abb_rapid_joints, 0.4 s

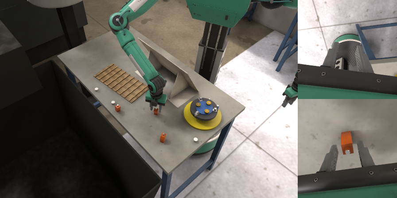R joints 64 28 -106 85 -113 61 58, 545 -134 915, 0 0 -100, -14 99 0, 40. L joints -4 99 -52 121 62 -39 -90, 270 516 1006, 0 0 -100, 75 -66 0, 35. Torso joints 908. Base. Camera 1337 211 2023, -58 -29 -76, -44 90 -1
T_ROB_R: MoveAbsJ [64.5,28.3,-106.0,85.2,-112.9,61.3,58.1], vmax, fine, tool0;
T_ROB_R: g_MoveTo 40.5;
T_ROB_L: MoveAbsJ [-4.4,98.6,-51.7,121.0,61.6,-38.7,-90.1], vmax, fine, tool0;
T_ROB_L: g_MoveTo 35.5;
Set_torso [907.7];
Set_base [0.0,0.0,0.0];

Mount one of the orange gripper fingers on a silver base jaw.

T_ROB_R: MoveAbsJ [63.2,27.6,-106.2,83.3,-113.6,60.0,57.6], vmax, fine, tool0;
Set_base [0.0,-0.1,0.0];
